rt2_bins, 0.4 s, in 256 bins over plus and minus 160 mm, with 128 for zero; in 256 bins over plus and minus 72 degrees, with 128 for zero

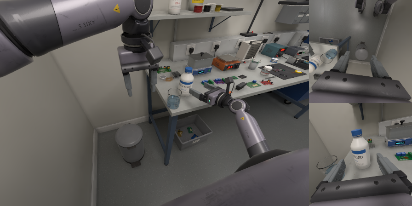R 556 -410 951, 97 20 -16, 20 -98 0, 94. L 441 -84 1100, 0 0 -100, 1 100 0, 62. Camera 137 -26 1320, 70 -23 -67, -31 -95 0

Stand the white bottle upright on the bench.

0 123 127 130 128 128 128 0 128 128 128 128 128 128 86
